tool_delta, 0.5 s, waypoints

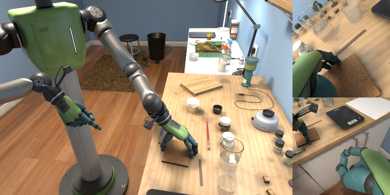R -239 491 626, 46 80 39, 47 16 -87, 0, tips 33 78 94, 29 110 121, 5 41 64, -10 38 59, -22 37 54. L 90 624 564, -2 100 -9, -94 1 33, 96, tips 15 11 122, 20 -104 124, 4 -112 122, -12 -107 121, -28 -103 103. Camera 635, -3 54 84, 100 5 0

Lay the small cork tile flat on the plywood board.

R500501500t500500500m500500501r500500500l500500500 L498500502501500500489t501486504i500508503m500510504r500507501l500502501
